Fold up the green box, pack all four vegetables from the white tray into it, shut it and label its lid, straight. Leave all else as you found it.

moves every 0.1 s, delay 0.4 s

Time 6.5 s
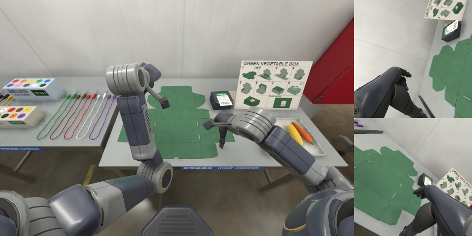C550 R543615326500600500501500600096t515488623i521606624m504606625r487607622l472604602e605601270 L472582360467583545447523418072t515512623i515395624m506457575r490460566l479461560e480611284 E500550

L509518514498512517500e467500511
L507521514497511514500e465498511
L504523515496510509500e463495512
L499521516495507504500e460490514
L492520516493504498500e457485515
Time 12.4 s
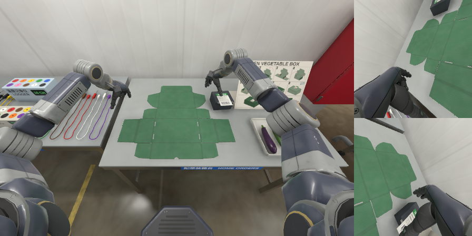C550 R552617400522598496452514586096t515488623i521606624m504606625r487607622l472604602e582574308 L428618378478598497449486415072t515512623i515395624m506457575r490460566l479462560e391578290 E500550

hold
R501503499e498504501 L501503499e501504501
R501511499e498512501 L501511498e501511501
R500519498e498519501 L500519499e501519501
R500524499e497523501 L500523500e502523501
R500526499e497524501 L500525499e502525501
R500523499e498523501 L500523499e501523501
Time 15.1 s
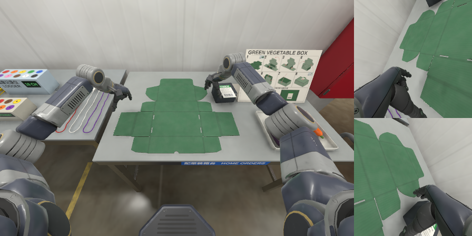C550 R552623400522598496452514586096t515488623i521606624m504606625r487607622l472604602e581577307 L428624378478598497449486415072t515512623i515395624m506456575r490460566l479462560e392581289 E500550

R501515495 L501516495
R501508489 L501508490
R500502483e514506491 L500501484
R500501480 L500500480
R501500480 L501500480
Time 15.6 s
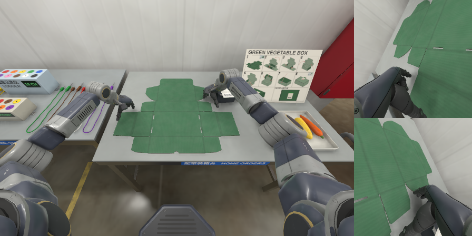C550 R552638399522598496451514586096t515488623i521606624m504606625r487607622l472604602e579585305 L428639377478598497449486415072t515512623i515395624m506456575r490460566l479462560e393589286 E500550

R501500480 L501500481i501501501
R500500480m501498501 L500500482
R500500480 L500500481e494501489
R501500482 L500500482
R501500488m501498500 L500499489
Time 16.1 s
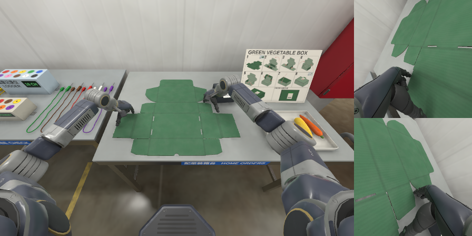C550 R552641392522598497452513587096t515488623i521606624m504608625r487607622l472604602e586589300 L428642369478598498449487415072t515512623i515394623m506457575r490460566l479462560e390593279 E500550

Ri500499500 L500500496
Rm500498500 Li501500500
hold
R500498499t500504501i500493501m500495500r500496500l500497502 L500497499t500496501i500504501
R500487500m500494500r500495500 L501486500t500488501i500501500
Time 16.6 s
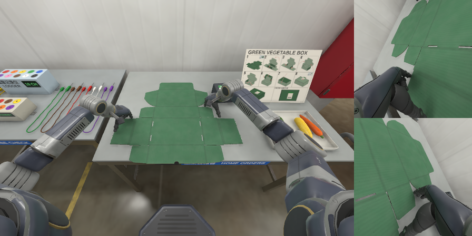C550 R552641383522598497452513587096t515488623i521606624m504607625r487607622l472604602e592592294 L428642361478598498449487415071t515512623i515395624m506457575r490460566l479462560e387594273 E500550

R498475501500499500500t500505501i500496501r500495500l500497502e502486506 L503474499
R490473495500494502500t500507501i500497501m500499500r500497500l500498501 L513472489501503498500t500489499
R482478488499489503500t500502500i500500501m500499500 L524479478502506495500t500490494
R477487483499486504500 L532490469503507493500t500487486
R474495481499485505500i500501500 L536497465504508492500t501489484e500516479
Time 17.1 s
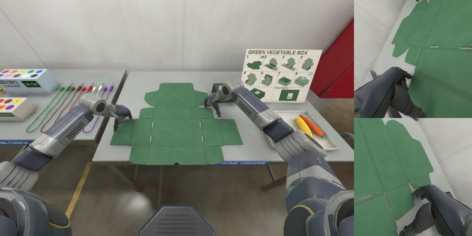C550 R552639383522598496452514586095t515491624i521600625m504601625r488603622l472602604e592591295 L428640361478598497449486415063t515507624i515401626m506456575r490460566l479462560e387593273 E500550

R473500479499485506500 L538500463504508492500t500496491e501517477
R473500479499484506500 L538500463503509492500t499499498i499498500e504518478
R473500480499484505500 L538501463503509491500t500494500i500508502m500500498r500500499l500499498e507519478
R472500480499484505500 L538501463503509491500t501498498i500501500m500500499r500500501l500499499e508518477
R472500480499484506500 L538500464504509492500t501499497i500507499m500500501r500500501e509517478
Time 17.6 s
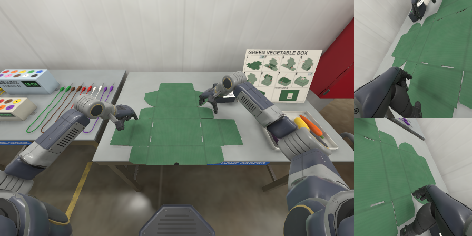C550 R542630377516599499434512575090t515495624i521600626m504599625r488600622l472600605e593590295 L442631349488599504440496420043t516487612i515401626m506456575r490460566l479462560e385596267 E500550

R473500481499484506500 L538500464504509492500t500501498i500505498m500500501e510516478
R475508482498486505500 L538501463503508492500i500505497e510516478
R479516484499488504500 L537501463503508492500i500508487
R488523491499493502500 L537502464503509492500i501511483
R497526497 L535504467503508492500t500497499i501510491r500500499
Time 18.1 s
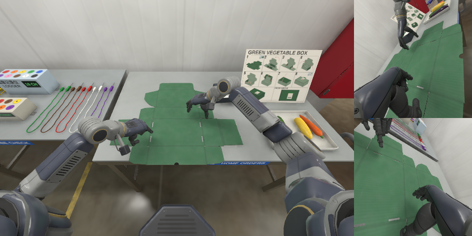C550 R526631367506600501414505551090t515494624i521600626m504599625r488600622l472600605e591594294 L463631329504599512428511432037t516483607i515406627m506457574r490460566l478461559e389606253 E500550

R501523499 L524515477502505494500t501488498i501511503m500500497r500500497l501500498
R501517499 L512525488501503497500t500501500i500501497m500500499r500500499l501500500
R500509499 L503519495t500498500i500503496m500500499r500500499l501500500
R501508499500500499500e501499500 Lt500495499i501507493m500500497r500499498l500500498
Lt500504501i500497498m500500502r500500501l500500501
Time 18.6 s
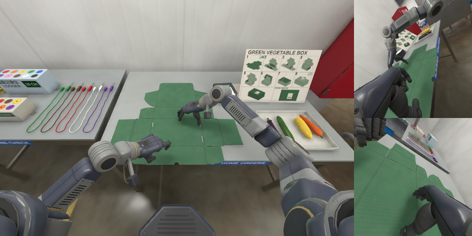C550 R517639361501600499406501535090t515494624i521600626m504599625r488600622l472600605e587600293 L482632312520597516421525444029t516483607i516421611m506456574r490460566l478461559e394612242 E500550

Rm499502502
Rt500501501 Lm500500503
Ri500500499m499503502
Rt500502501 L500500501
hold
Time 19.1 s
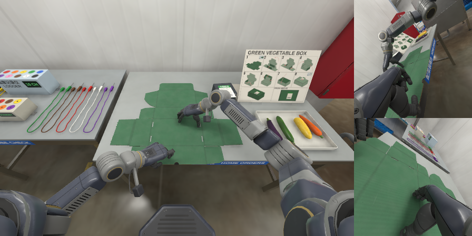C550 R517643362499600501406499535090t515493624i521599626m504598624r488600622l472600605e587601293 L487640307525596516420530447017t516475606i517430608m506456571r490459564l479460557e394612239 E500550

Rm499504501 L500500501
hold
Rt499501499
Rm499505501
R501509499 L501505499
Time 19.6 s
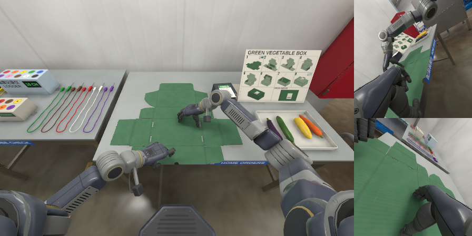C550 R516643362499600501406498535089t515494625i521599625m504598625r488600622l472600605e587601293 L487640308525596516420529447028t516483607i516423608m506457574r490460566l479461559e393612239 E500550

R501510499i500500501 L501513496e493493502
Rt500502500m499505501 L501519497e490491503
Rt500503501 L500521500
Rm499506501 L500516506
L500508513
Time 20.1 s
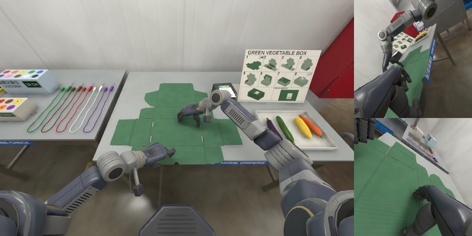C550 R516643362499600502406498535090t515493624i521600625m504598625r488600622l472600605e587601293 L487641308525596516420529447028t516483607i516423608m506457574r490460566l479461559e393612239 E500550

L500500513
L499496507t499500500
Rt500503501m499507501 L500490503t499500499
L500483504
L500477509
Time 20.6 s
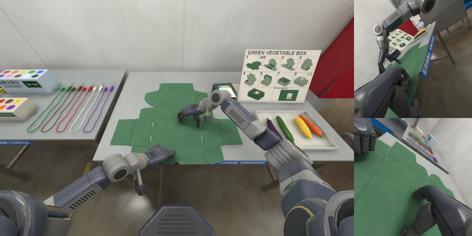C550 R517643362499600502406498535090t515494624i521599626m504598625r488600622l472600605e587601293 L487649310525596516420529447029t517484607i516423607m506457574r490460566l479461559e391610242 E500550

L500473514500500501500t498499499
L501471520499500502500e506504527
L502472526498500502500e511507534
Rm501506500 L502476532498501503500e510501540
L501481537498501503500t497497498e506492544
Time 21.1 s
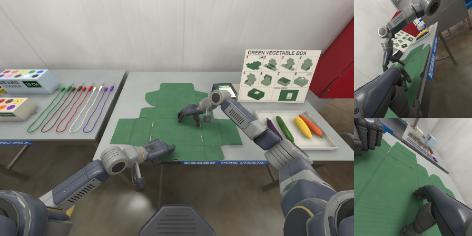C550 R517643362499600502406499535090t515495625i521599626m503599626r488600622l472600605e587601293 L487641314524596516420529447030t517485607i516423608m506457574r490460566l479461559e392610246 E500550

Rm502505500 L501489540499500502500e504486543
Rt499501500 L501497542499500502500t497498499
Rt499500500 L501504540499500502500t497499499
L500510535
Rt498500500m502504501 L500512527
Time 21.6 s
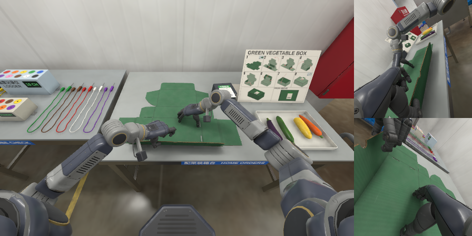C550 R517643362499600501407499536089t516496625i521599626m503601625r488600622l472600605e587601293 L487629329520597513419524447029t517483607i516423608m506457574r490460566l479461559e396610264 E500550

L500512518
Rt498499500m502503501 L500500503t498500500
Rt497499500 L499480485t498501500
Rt498500500m502503500 L499467473e489490497
Rt499505500i500498500m501500500 L500462469
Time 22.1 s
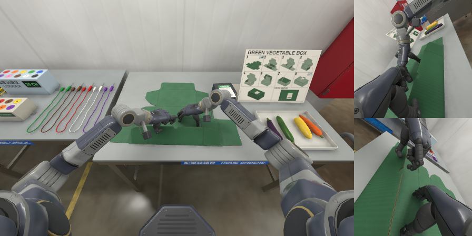C550 R517643362499600501407499536090t516496625i521599626m503601625r488600622l472600605e587601293 L487631346518598511418521446028t515482606i516423608m506457574r490460566l479461559e399605278 E500550

Rt499510501i500495501m501498500 L500470475t500501500
Rt500515502i500494502m500496501 L501486487t502501500
Rt500513502i500496501
Rt500510501i500498500
Rm501496501
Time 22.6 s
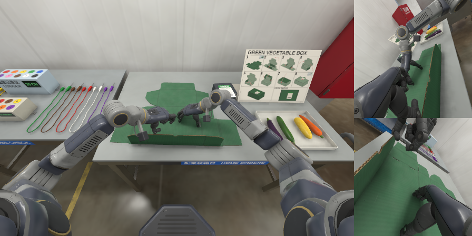C550 R517643362500600501407499536090t515495625i521598626m504601625r488600622l472600605e587601293 L487619337518598513419522446028t514483606i516423608m506457574r490460566l479461559e396602278 E500550

hold
Rt500507501i500499500 L500500500i499499499
Rt499505501i500500499 L489496497500498500500t500506508i499491511
Rt499503501i500501500m501497501 L471491492501495499500t500511515i499484517
Rt499502501 L460488487501494498500t499521516i500481515
Rt499502500i500501500 L457487486501494498500t497522508i500485505e484500459
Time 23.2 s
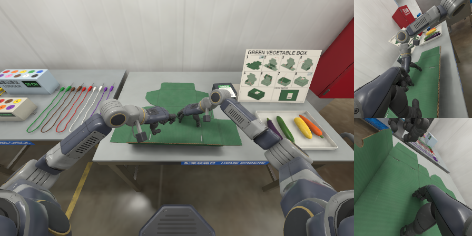C550 R517643362500600501406499535087t516496625i521596626m503601625r488600622l472600605e587601293 L487617335518598512419522446029t516484607i516423608m506457574r490460566l479461559e395601278 E500550

Rt499501500m501498501 L458490487501493499500t501516501i500490499
Rt500504501i500499500 L460495488501493499500t500507498i500495498
Rt500504501i501500500 L471510492500495499500
Rt500503501i500501500 L486529498500498500500
Rt500502500 L497537505t500501500e512515482
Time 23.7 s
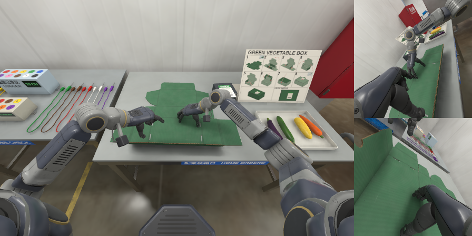C550 R517643362500600501407499535088t515496625i521597626m503600625r488600622l472600605e587601293 L474613331519597515423524441057t515501624i515401626m506457574r490460566l479461559e389603263 E500550

Rt500503500 L500535511
Rt500505501i500499500m501497501 L501528516500501500500
L502520519500502500500
Rt500503501m501498501 L504511521500506501500
Ri500501500 L507504522500511501500
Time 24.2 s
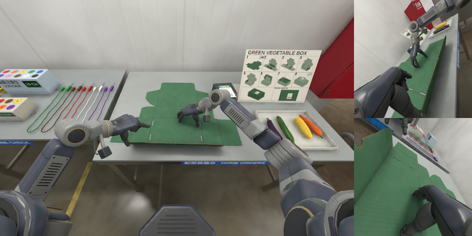C550 R516643362500600501407499536088t515496625i521597626m503600625r488600622l472600605e587601293 L459621328519596518429526435070t515512623i515399625m506457574r490460566l479461559e391609245 E500550

L512501522500514500500t500499501
Rt500504500i500499500 L517500520500515500500
Rt500505501m501497501 L521499516500515500500t500498501
Rt500506501 L525499512501514500500
Rt500505501m501498501 L529499507501514500500e507492530
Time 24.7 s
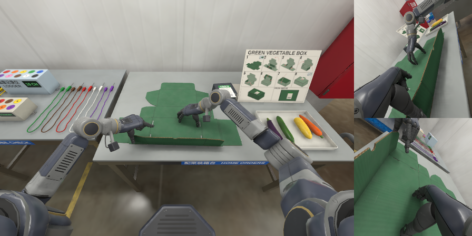C550 R516643362500600501407499535088t515496625i521597626m503600625r488600622l472600605e587601293 L460630339520597516423526442071t515513623i515399625m506457574r490460566l479461559e392609254 E500550

Rt500503500 L531500502500514500500t500497501e508492528
Ri500501500 L530500496500514500500e510495524
Rt500502500 L529500491500514500500e511497520
Rt500501501i500501500m501499501 L527500486500514500500e510498516
L525500481500514500500e509499512
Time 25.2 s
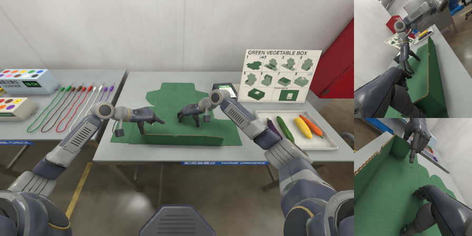C550 R517643362500600501406499535088t515495625i521597626m503600625r488600622l472600605e587601293 L473630346524597509410526466070t515513623i515399625m506457574r490460566l479461559e394604273 E500550

Ri500501500 L522500477500514500500e507500508
Rt499503500i500499500m501498501 L518500475500512499500e505502504
Rt500507501i500497501m501497501 L513500477500508500500
Rt500512501i500495501m501496501 L508500482500504500500
Rt500511501 L504500489
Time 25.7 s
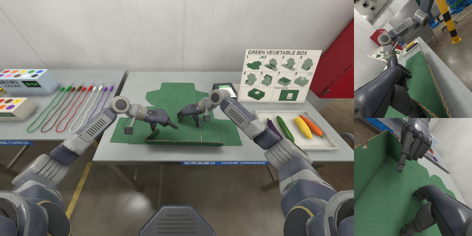C550 R516643362500600501406499535088t516495625i521598626m503600624r488600622l472600605e587601293 L487630340525597502404526491069t515512623i515399625m506457574r490460566l479461559e400602283 E500550

Rt500509501i500497500 Lt502499500
Rt500508501i500498500m501496501 L496494508499497500500
Rt500506501i500499500 L488484523499493500500
Rt500504501i500501500m501497501 L481475529500490500500
Rt500503501 L478471527500489500500t501501500e490483505
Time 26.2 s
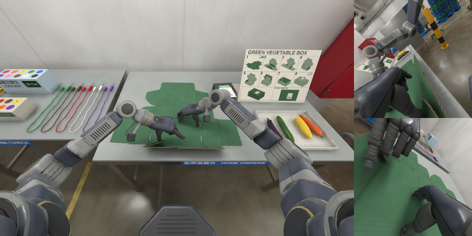C550 R516643362500600501406499535088t515496625i521596626m503601625r488600622l472600605e587601293 L493630329526597499404526505069t514512623i515399625m506457574r490460566l479461559e401603283 E500550

Rt499502501m501498501 L477469522500488500500t500501500e487482502
Rt499501500i500501500 L476467518500488500500e487483499
Rt499503500m501498501 L482475511500491500500e491488499
Rt500507501i500498500m501497501 L492489505
Rt500509501m501496501 L499498501
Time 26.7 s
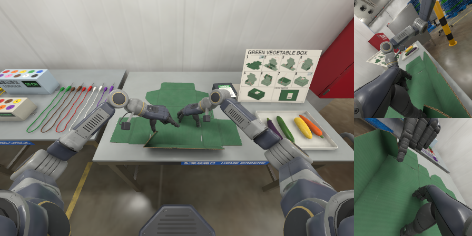C550 R516643362500600501406499535088t516496625i521596626m503601625r488600622l472600605e587601293 L486621340526597502404526492068t516511623i515399625m506457574r490460566l479461559e398598285 E500550

Rt500507501m501497501
Rt500505501i500499500
Rt500504501i500501500
Rt500502501m501498501
Rt500502500 L501501500
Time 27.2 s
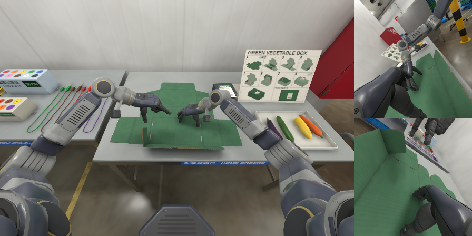C550 R517643362500600501407499536088t515495625i521596626m503601625r488600622l472600605e587601293 L479610346526597505406526479069t515512623i515399625m506457574r490460566l479461559e394593285 E500550

Ri500501500
Rt500505500i500499500m501497501
Rt500504501 L501500499
Rt500503501i500501500m501498501
Rt500502501
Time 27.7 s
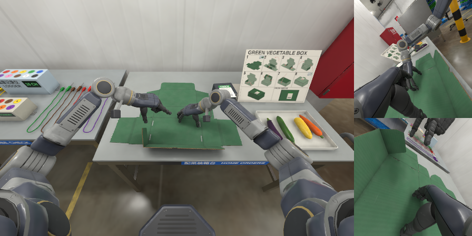C550 R516643362500600501406499535088t515496625i521597626m503600625r488600622l472600605e587601293 L479611345525597505406526480069t515512623i515399625m506457574r490460566l479461559e394593285 E500550

hold
hold
Rt500504501i500499500
Rt500506501i500498500m501497501
Rt500507501
